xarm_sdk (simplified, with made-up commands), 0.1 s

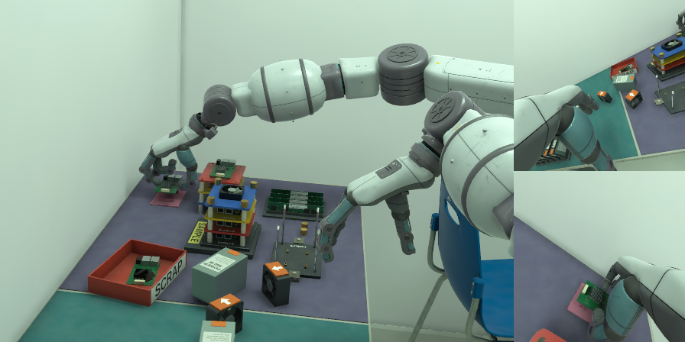R 956 -668 33, 1 -4 -100, 97 -25 2, 25, tips 25 26 133, 25 89 135, 9 54 85. L 640 -49 180, 0 0 -100, -100 0 0, 119, tips 22 14 152, 30 -130 154, 6 -130 154. Camera 1000 915 695, -15 -92 -36, -99 15 5
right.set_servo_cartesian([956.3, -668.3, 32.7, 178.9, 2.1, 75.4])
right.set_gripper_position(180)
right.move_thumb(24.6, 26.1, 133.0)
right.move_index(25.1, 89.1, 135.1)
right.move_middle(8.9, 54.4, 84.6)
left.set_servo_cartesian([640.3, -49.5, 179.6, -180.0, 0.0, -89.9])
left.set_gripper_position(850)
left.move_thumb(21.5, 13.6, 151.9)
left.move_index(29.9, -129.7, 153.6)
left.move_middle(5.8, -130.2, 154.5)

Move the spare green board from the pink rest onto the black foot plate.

right.set_servo_cartesian([956.4, -668.8, 32.0, 179.0, 2.2, 75.6])
right.set_gripper_position(74)
right.move_thumb(24.7, 28.9, 131.7)
right.move_index(25.7, 85.2, 133.9)
right.move_middle(8.9, 54.1, 85.3)
left.set_servo_cartesian([640.6, -49.6, 179.2, -180.0, 0.0, -89.9])
